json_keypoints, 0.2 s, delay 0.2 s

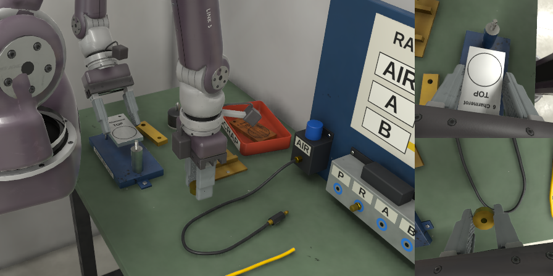R 346 -63 872, 0 1 -100, 2 -100 -1, 30. L 288 204 859, 5 -63 -77, -100 -8 0, 56. Base. Camera 44 -676 1424, 38 74 -55, 90 -44 3
{"right": {"points": [346.4, -63.2, 992.0, 345.8, -37.4, 872.2, 347.0, -87.7, 871.9]}, "left": {"points": [281.3, 280.1, 951.6, 249.6, 200.8, 859.1, 325.6, 207.1, 859.1]}, "base": [0.0, 0.0, 0.000]}

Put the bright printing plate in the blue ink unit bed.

{"right": {"points": [346.7, -63.7, 992.4, 346.4, -53.0, 872.5, 346.9, -73.0, 872.4]}, "left": {"points": [278.5, 281.3, 935.1, 251.7, 202.6, 842.4, 317.6, 208.1, 842.3]}, "base": [0.1, 0.0, 0.000]}
